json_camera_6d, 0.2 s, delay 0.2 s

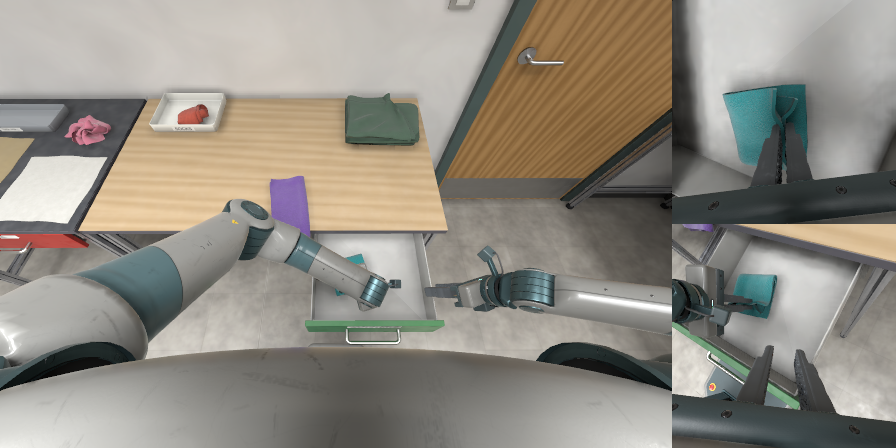R 274 183 759, -41 21 89, 89 -13 44, 30. L 61 202 931, -10 15 98, 26 96 -12, 6. Base. Head 0 60. Camera 1610, 0 -50 -87
{"right": {"position": [0.274, 0.183, 0.759], "rotation": [-0.208, -0.969, 0.135, 0.887, -0.129, 0.443], "gripper": 0.030}, "left": {"position": [0.061, 0.202, 0.931], "rotation": [0.959, -0.247, 0.137, 0.263, 0.957, -0.118], "gripper": 0.006}, "base": [0.000, 0.000, 0.000], "head": [0.001, 1.045]}

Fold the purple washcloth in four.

{"right": {"position": [0.275, 0.183, 0.759], "rotation": [-0.208, -0.969, 0.135, 0.887, -0.129, 0.443], "gripper": 0.030}, "left": {"position": [0.063, 0.204, 0.930], "rotation": [0.959, -0.245, 0.140, 0.263, 0.957, -0.122], "gripper": 0.021}, "base": [0.000, 0.000, 0.000], "head": [0.001, 1.045]}
